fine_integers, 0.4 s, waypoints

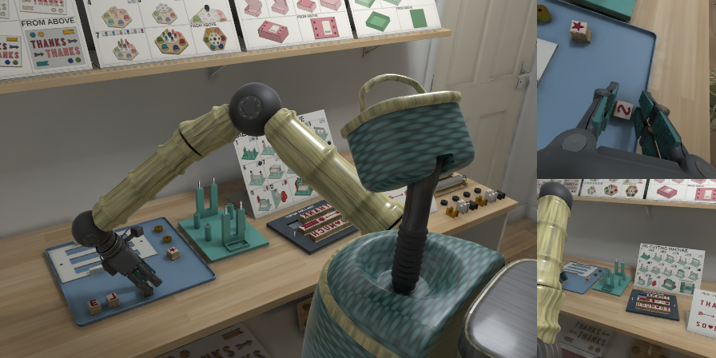R 728 26 47, -16 -51 -84, -96 29 0, 36. Camera -225 672 914, 58 -68 -45, -75 -66 3
72841,2607,4669,15749,-21303,4546,3585

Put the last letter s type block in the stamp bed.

72822,2611,4627,15753,-21303,4545,0
